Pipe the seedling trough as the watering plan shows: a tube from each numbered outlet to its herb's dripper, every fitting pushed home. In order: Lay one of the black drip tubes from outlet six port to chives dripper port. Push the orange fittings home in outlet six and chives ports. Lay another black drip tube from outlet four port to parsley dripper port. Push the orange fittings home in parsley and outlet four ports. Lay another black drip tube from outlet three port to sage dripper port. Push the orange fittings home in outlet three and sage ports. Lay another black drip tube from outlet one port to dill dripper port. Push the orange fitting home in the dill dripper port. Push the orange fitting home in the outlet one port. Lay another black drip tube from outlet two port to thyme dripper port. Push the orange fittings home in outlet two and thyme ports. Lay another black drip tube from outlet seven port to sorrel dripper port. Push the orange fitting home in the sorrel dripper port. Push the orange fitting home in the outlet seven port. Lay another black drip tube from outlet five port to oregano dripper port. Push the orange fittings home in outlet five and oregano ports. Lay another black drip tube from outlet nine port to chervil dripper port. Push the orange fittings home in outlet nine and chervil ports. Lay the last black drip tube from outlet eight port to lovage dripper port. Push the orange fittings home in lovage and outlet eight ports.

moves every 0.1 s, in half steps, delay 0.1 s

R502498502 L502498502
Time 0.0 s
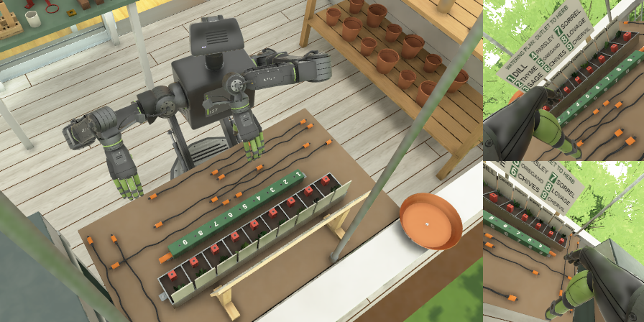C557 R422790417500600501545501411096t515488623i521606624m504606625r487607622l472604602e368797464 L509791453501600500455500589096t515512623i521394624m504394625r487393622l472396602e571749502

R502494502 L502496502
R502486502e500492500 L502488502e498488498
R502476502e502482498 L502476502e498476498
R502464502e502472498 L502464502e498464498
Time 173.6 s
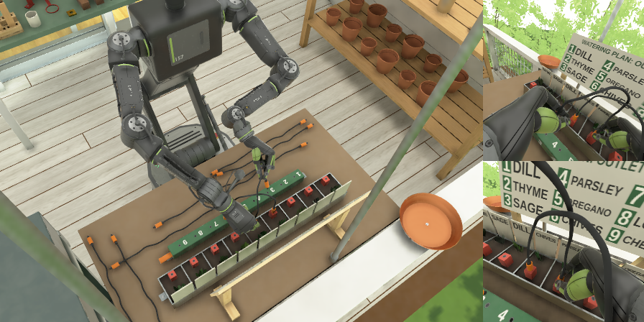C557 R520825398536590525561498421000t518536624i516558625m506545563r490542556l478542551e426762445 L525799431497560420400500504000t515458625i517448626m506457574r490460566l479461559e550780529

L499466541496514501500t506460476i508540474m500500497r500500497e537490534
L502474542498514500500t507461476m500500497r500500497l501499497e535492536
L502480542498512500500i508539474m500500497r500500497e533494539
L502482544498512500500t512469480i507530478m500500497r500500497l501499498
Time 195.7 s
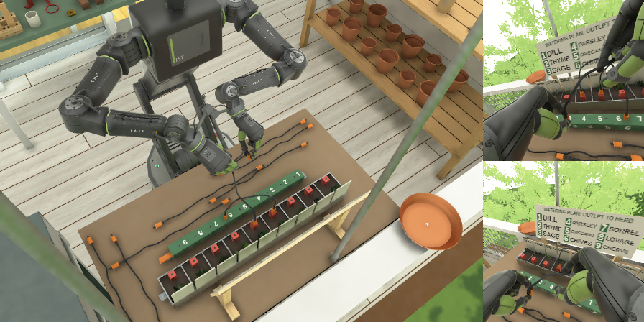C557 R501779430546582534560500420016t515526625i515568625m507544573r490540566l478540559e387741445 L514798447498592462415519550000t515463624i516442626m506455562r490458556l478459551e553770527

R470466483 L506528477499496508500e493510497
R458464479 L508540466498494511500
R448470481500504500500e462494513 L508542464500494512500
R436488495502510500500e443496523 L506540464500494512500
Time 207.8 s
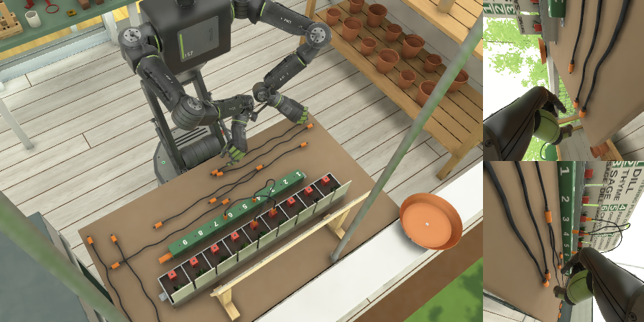C557 R495837468435561456555498416015t515526625i515568625m507543574r490540566l479540559e464766466 L573836521566562543444502583014t515474624i515432625m507456574r490460566l479461559e578758551

hold
L493514497500498500500
L491534496500496500500
R500498502 L491534498500496500500
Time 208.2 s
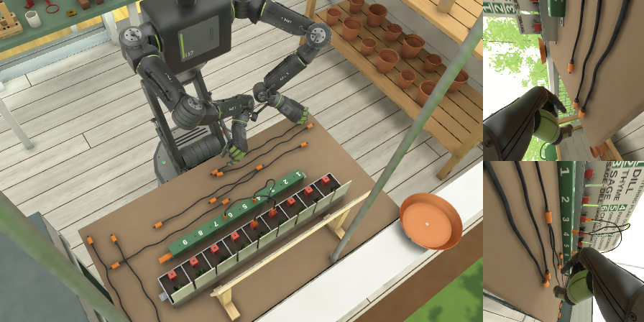C557 R495837467435562456555498416015t515526625i515568625m507543574r490540566l479540559e464766466 L572839521565562544443502582014t515474624i515432625m507456574r490460566l479461559e577761550

L494526499
L496518499
R496498501 L498514498
L498512500
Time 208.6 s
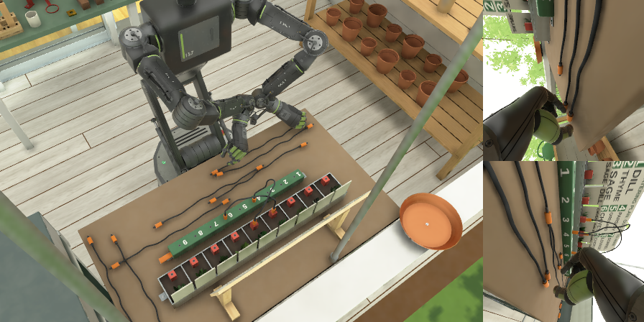C557 R495837468435562456555498416015t515526625i515568625m507543574r490540566l479540559e464766466 L572845520565562545442501581014t515474624i515432625m507456574r490460566l479461559e575765549

L498510502
L498504500
hold
hold
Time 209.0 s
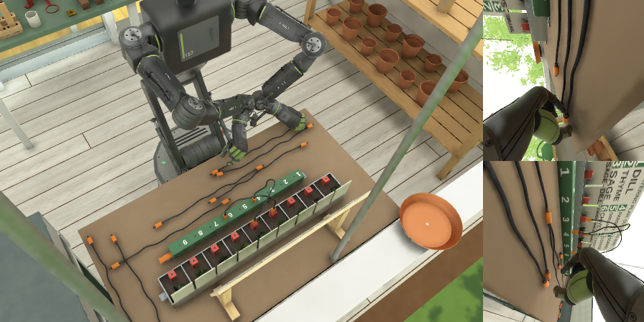C557 R495837468435562456555498416015t515526625i515568625m507543574r490540566l479540559e464766466 L572847520565562545442502581014t514474624i515433625m507456574r490460566l479461559e575766549

L496498501
Lt501500500
L496500503
L496502503t502500501
hold
L496502501500498500500
hold
Lt503501500i500501500
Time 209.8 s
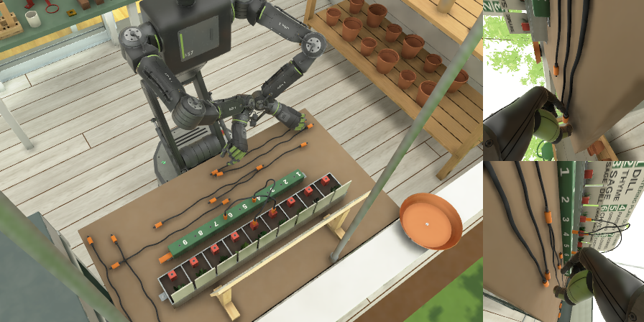C557 R495837468435562456555498416015t515526625i515568625m507543574r490540566l479540559e464766466 L571847520565561545442502581014t514473625i515432625m507456574r490460566l479461559e575767548

Lt502494500i500505500
hold
Li501506500
Lt502493499i501508499
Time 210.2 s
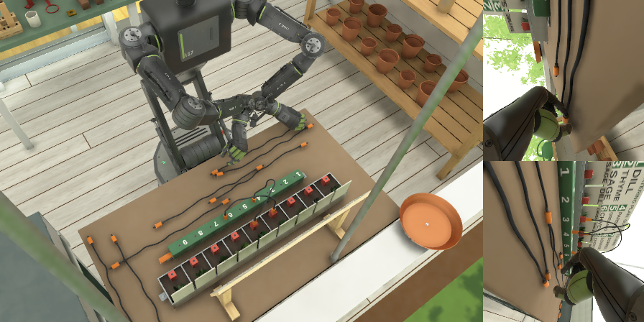C557 R495837468435562456555498416015t515526625i515568625m507543574r490540566l479540559e464766466 L571847520565561545441502581009t513469625i515434626m507456574r490460566l479461559e575767548

Lt501493499i501508499
Li501509499
Lt501496500
Lt501501500
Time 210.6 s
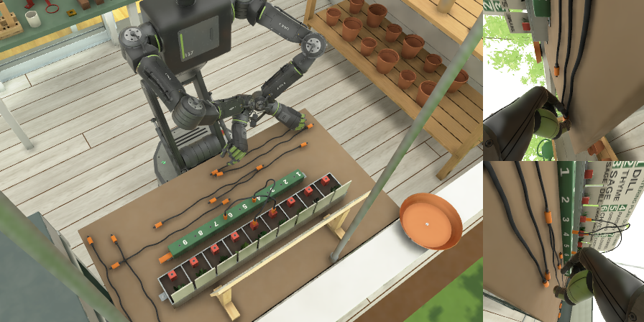C557 R495837468435562456555498416015t515526625i515568625m507543574r490540566l479540559e464766466 L571847520565561545441503581002t514464624i515437627m507456574r490460566l479461559e574767548

Lt502495498i502510497m500500499
Lt502488495i503517494m500500497r500500497l500500498
Lt503482493i504521492
L497502505m500500497r500500497l501500497
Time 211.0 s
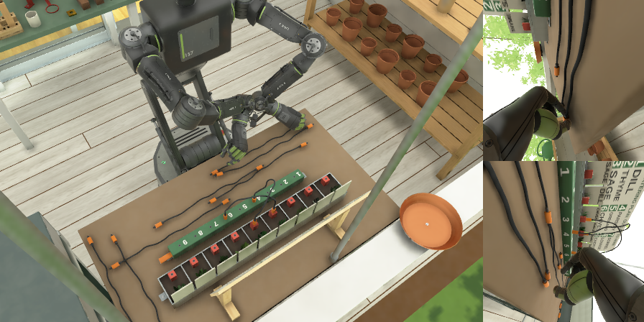C557 R495837468435562456555498416015t515526625i515568625m507543574r490540566l479540559e464766466 L571847520565561545441503581000t515463624i515439626m507456572r490460564l479461558e574767548

Lt502483494m500500497r500500497
Lm500500497l501499498
Lt501484494m500500497r500500497l500500498
hold
Li503520492m500500497r500499497l500500498
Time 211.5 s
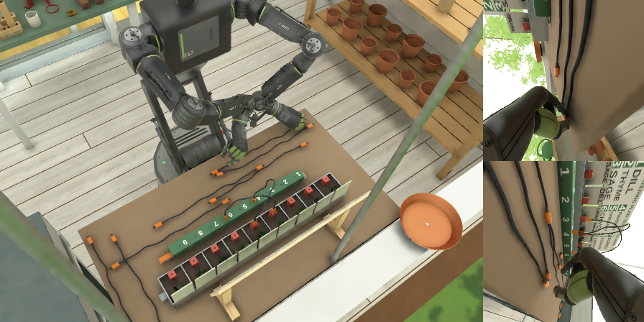C557 R495837468435562456555498416015t515526625i515568625m507543574r490540566l479540559e464766466 L571847520565561545441503581000t515462623i516439626m507456568r490460560l479460555e575767548

hold
hold
L499494506t502484494m500500497r500499498l500499498
L504488509e505486503
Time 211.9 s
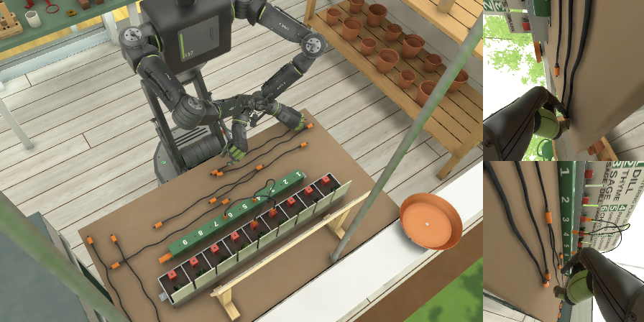C557 R495837468435562456555498416015t515526625i515568625m507543574r490540566l479540559e464766466 L571847520565562545441503581000t515462624i515439626m507456566r490459558l479460553e575766549

L515486516t502487495i503517494m500499498
L524488520t501492498i502511497m500499499r500499499l500499499
L529492525t500493498i501509497e521490539
L529492525r499498499e521502549
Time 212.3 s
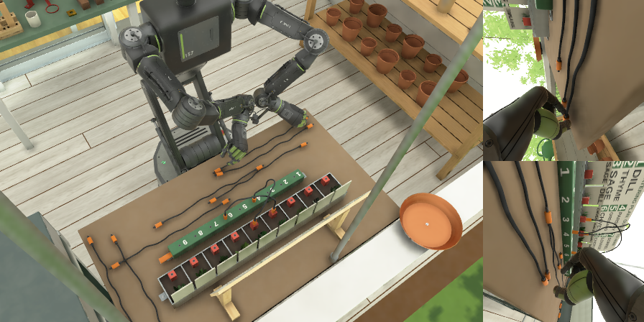C557 R495837468435562456555498416015t515526625i515568625m507543574r490540566l479540559e464766466 L576845524564562545441502581001t515463624i516440626m507455563r490458556l478459551e578763554

L529492525e520506553
L527494524e518506552
L515496516e510504531
L503496506e504500511
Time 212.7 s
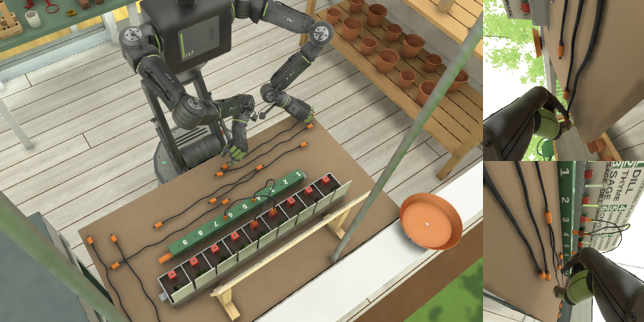C557 R495837468435562456555498416015t515526625i515568625m507543574r490540566l479540559e464766466 L582844528564562545441502581001t515464624i516440625m507455563r490457556l478458551e581764563

hold
hold
R503518506500496500500e499524506
R506536511500490500500e498542511
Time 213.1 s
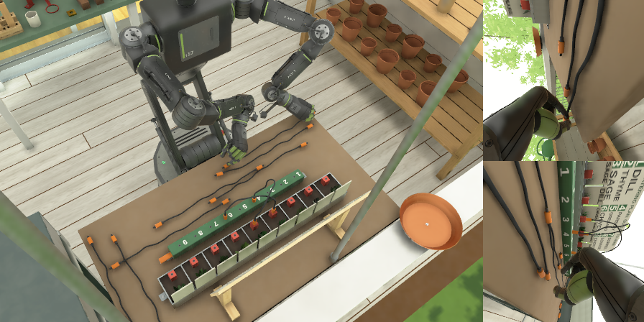C557 R495837467435562456555498416015t515526625i515568625m507543574r490540566l479540559e464768467 L582844529564562545441502581001t515464624i516440625m507455563r489457556l478458551e582764564

R506538511500490500500e494544509
R503532508500492500500e491542508
R501522504e491532506
R498516500e491524504
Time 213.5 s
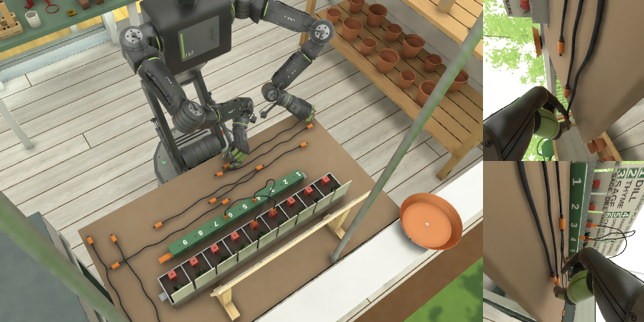C557 R497845470437561452560499420015t515526625i515568625m507543574r490540566l479540559e463777468 L582844529564562545441502581001t515464624i516440625m507455563r489457556l478458551e582764564

R498514500e492520503
R496514501e495520505
Re496512503
hold
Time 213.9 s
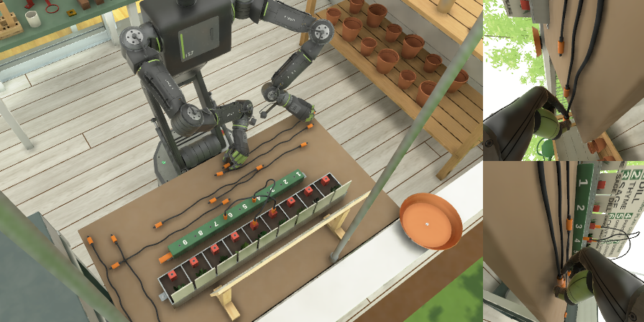C557 R497848469437561452560499420015t515526625i515568625m507543574r490540566l479540559e461780469 L582844529564562545441502581001t515464624i516440625m507455563r489457556l478458551e582764564

hold
Lt500491497i501508498
Rt501501499
Ri500499500
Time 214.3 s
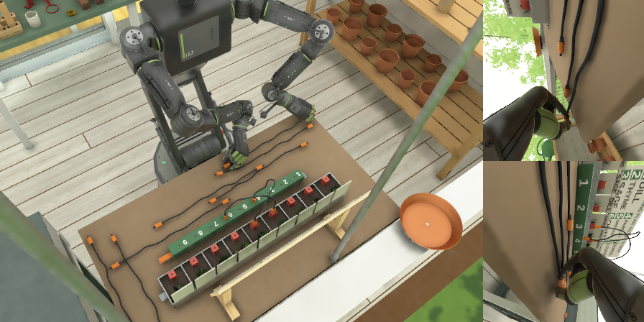C557 R497848470438561452560499420015t514526625i515568625m507543574r490540566l479540559e461780469 L582844529564562545441502581001t515464624i515439626m507455563r489457556l478458551e582764564

hold
R496502501
R496502503t501500500
R496504503
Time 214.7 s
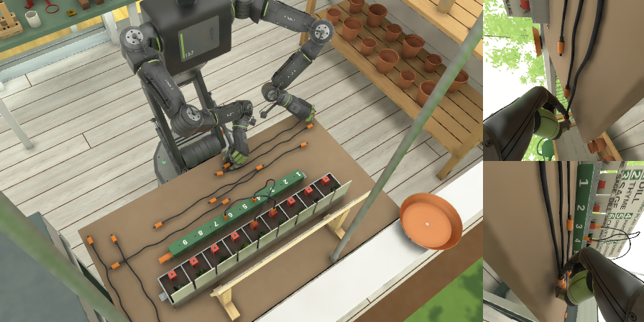C557 R497848470438561452560498420014t514527624i515568625m507543574r490540566l479540559e461780469 L582844529564562545441502581001t515463624i515439626m507455563r489457556l478458551e582764564

R496506501t502500501
R496504501
Rt503499501i501498500
Rt504499501
hold
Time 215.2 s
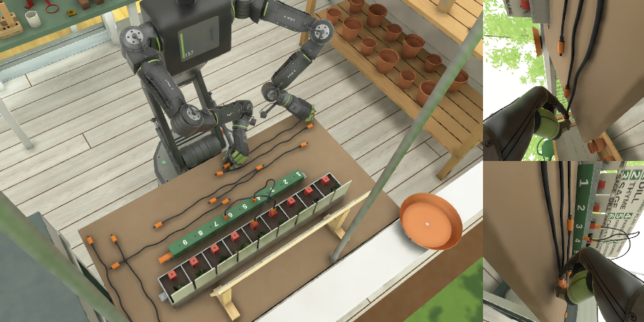C557 R497848470437561452560498420014t513527624i515568626m507543574r490540566l479540559e461781469 L582844529564562545441502581001t515463624i515439626m507455563r489457556l478458551e582764564

Rt502505500i501494500
hold
R496502501t502506500i501493500
Rt501506500i501491499
Rt501505500i501491499
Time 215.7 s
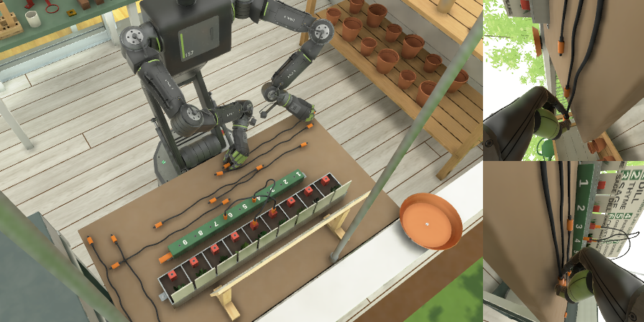C557 R497848470438561452560498420009t514531625i515566627m507543574r490540566l479540559e461780469 L582844529564562545441502581001t515463624i515439626m507455563r489457556l478458551e582764564

Rt501506500i501490499
Rt501505500i501490499
Rt501506500i501489499
Rt501504498i501490497
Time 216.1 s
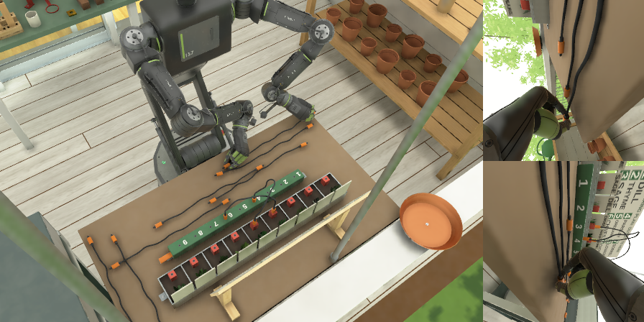C557 R497848470438561451560498420002t514536625i515562627m507543574r490540566l479540559e461780469 L582844529564562545441502581001t515463624i515439626m507455563r489457556l478458551e582764564

Rt502511496i503484494m500500498r500500498l500500498
Rt503518493i504477491m500500497r500500497
Rt502519493i504476491m500500497l500500497
R494504503502500500500m500500497r500500497
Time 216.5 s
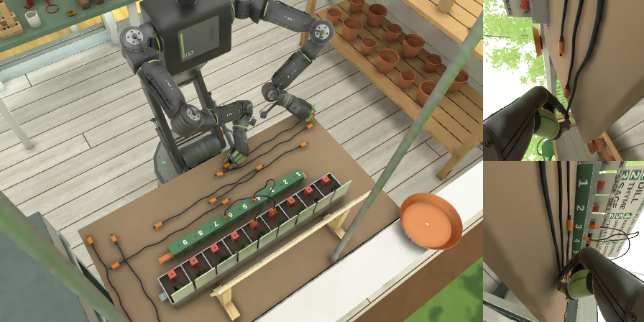C557 R497848469438561451560498420000t514537624i515560627m507544572r490540564l479540558e461780469 L582844529564562545441502581001t515463624i515439626m507455563r489457556l478458551e582764564

Ri504477491m500500497r500500497l501501498
Rm500500497l501501498
Rm500500497r500500497l501501498
hold
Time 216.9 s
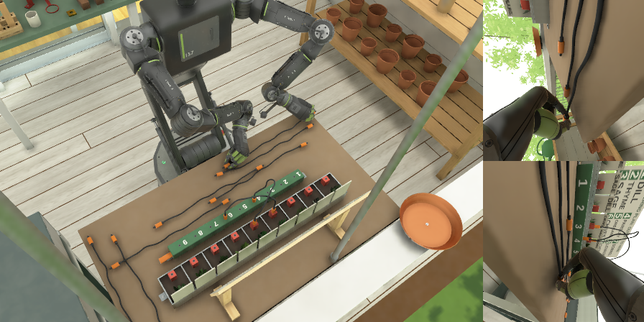C557 R497848469438561451560497420000t514537624i515560627m507544569r490540561l479540555e461780469 L582844529564562545441502581001t515463624i515439626m507455563r489457556l478458551e582764564

Rm500500497r500501497l500500498
hold
Rm500500497r500501498l500500498
hold
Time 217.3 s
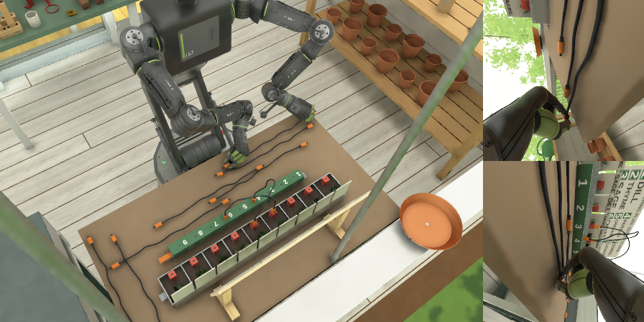C557 R497848469438561451560497420000t514537624i515560627m507544565r490541558l479541552e461780469 L582844529564562545441502581001t515463624i515439626m507455563r489457556l478458551e582764564

R496498503505500495500 L496492499497500505500
R499486504514500485500m500501498r499501499l500501499 L493480497488500514500e512492543
R503478506518500478500 L493472495484500521500e518486566
R505476507520500474500t502513495i503483494 L491476496482500524500
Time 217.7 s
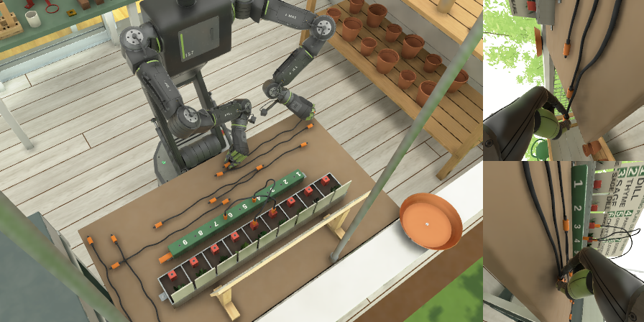C557 R498846470444571457560498420000t514537624i516559627m507545563r490542557l478542551e457778466 L581841528558571541441502581001t514463624i515439626m507455563r489457556l478458551e584762572

R508480509520500474500t502509497i502488496r500501499 L489480494480500526500
R510482508520500474500 L487482494480500526500
R510484508520500474500 L486482492480500526500
R509484506520500474500t501511497 L486484492480500526500
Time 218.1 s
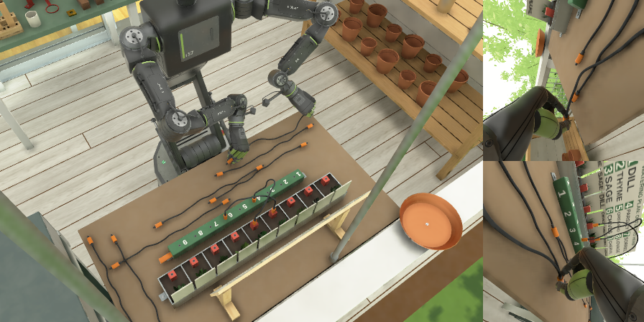C557 R501843473460586468560498420002t515535625i516559626m507545562r490543556l478542551e450777460 L578838526542586529441502581001t514463624i515439626m507455563r489457556l478458551e586759584

R507484507518500474500e466490480 L487484494482500526500
R508484509518500474500 L487484494482500526500
R505488507515500481500 L489486494485500519500
hold
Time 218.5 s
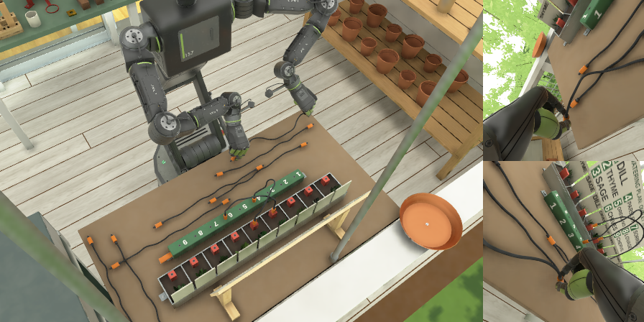C557 R504841474475594479559498420002t514535625i516559626m507545562r490543556l478542551e444775457 L576836524527594519441501581001t514463624i515439626m507455563r489457556l478458551e586757592

R498498500502500498500 L498498500498500502500
hold
hold
R504488491500512490500 L496482476493502507500
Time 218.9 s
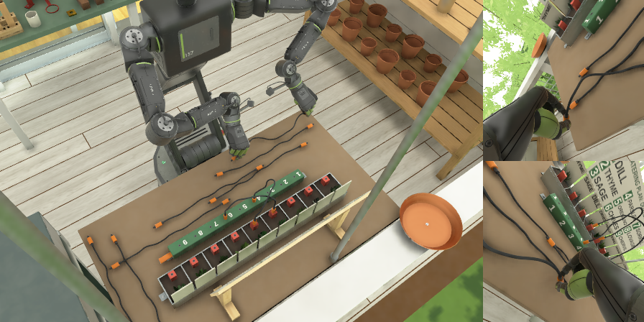C557 R504840475477595481559498420002t514535625i516559626m507545562r490543556l478542551e442775456 L575836524525595517441501581001t514463624i515439626m507455563r489457556l478458551e586756595

R511476482500524480500t502516495i502486495 L491468453489502516500t501488496i502513496e502480489
R512470477502528475500t502517494i502485495 L492462443487502519500t501487495
R512470477501528473500 L492464443487502519500i502514495
R514472477499528474500 L492464443487502521500
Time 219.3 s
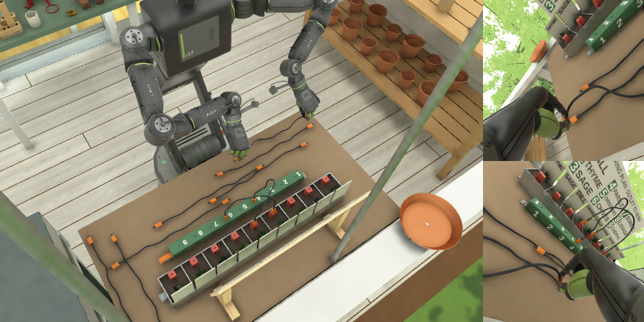C557 R507835470490598485541490409001t514536625i516559626m507545562r490543556l478542551e440776456 L573829512512599508442500582001t514463624i515439626m507455563r489457556l478458551e586752593

R514472479499528474500i503484495 L492464445487504521500t502487496
R513470479500528476500e500500500 L492462445485504519500i502513496
R513472479500528476500i503483494e502498500 L492464445485502519500
R513472479499528474500 L492464445487502519500
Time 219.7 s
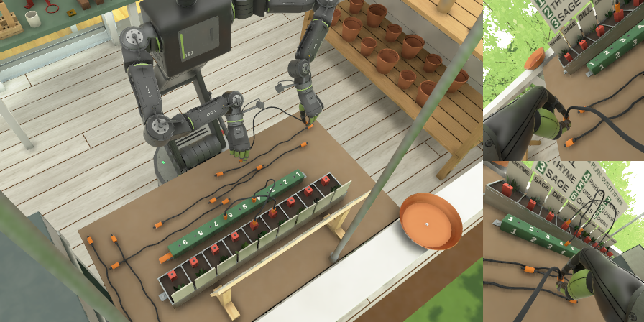C557 R512829465506599485518484403001t514536624i517559627m507545562r490543556l478542551e439777456 L571821499497600498444500583001t515463624i515440626m507455563r489457556l478458551e586750590

R513472481499528474500 L492464443487502521500
R513474479500528476500 L492466443487504521500
R514476479500528476500 L492466445485502519500
R516480479501528473500 L494470442485502519500
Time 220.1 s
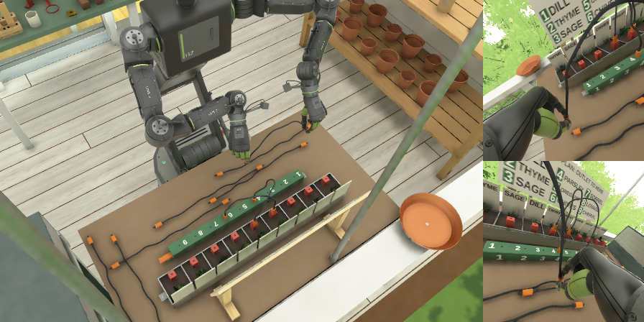C557 R516824460521596482494483402001t514536624i517559627m507545562r490543556l478542551e440779457 L569814486481598489446499584001t515463624i515439626m507455563r489457556l478458551e586749585

R516486479499528474500 L495476438487502519500e497492460
R518490476500526476500e512508508 L496482421487502519500e496498444
R519492472500526476500 L497486405487502519500e491508428
R523496469499528474500t503516495 L499492396487504519500t501485495i503516495
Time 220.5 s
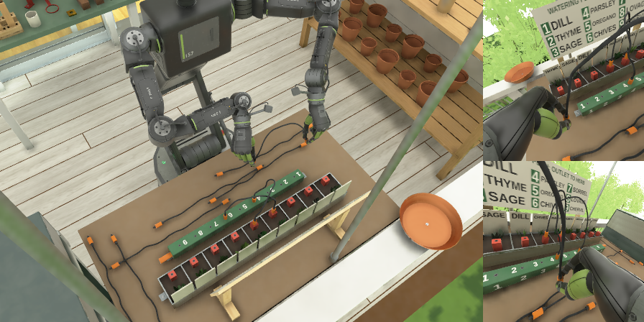C557 R521821454535591476471487405001t514536624i517559627m507545562r490543556l478542551e442781459 L568810468466592480448499585001t515463624i515439626m507455563r489457556l478458551e585749573

R521504472502528475500 L501498394487502519500t501482493i503519493
R522504474500526476500 L501500396487502519500t502480492i504521492
R521508472500526476500 L502500398487502519500t502477490i504524490
R521512472500524476500 L503506406487500517500t503475488i505527488
